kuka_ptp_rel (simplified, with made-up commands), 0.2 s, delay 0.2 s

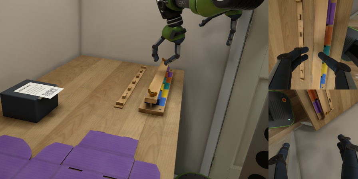R joints 2 -42 136 -1 -110 -2, 230 -226 221, 41 0 -91, 91 0 41, 126, tips 0 -75 146, 12 74 147, -12 74 147. L joints -33 -10 98 20 -101 54, 343 35 115, 28 5 -96, -90 -33 -28, 25, tips 0 22 145, 12 -21 147, -12 -21 147. Torso joints 830. Base. Camera -105 880 373, 52 -76 -39, -80 -59 9

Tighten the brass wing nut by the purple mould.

L: PTP_REL {A1 -1.20, A2 2.48, A3 -2.56, A4 1.79, A5 6.58, A6 14.18}
L: GRIP(25.8)
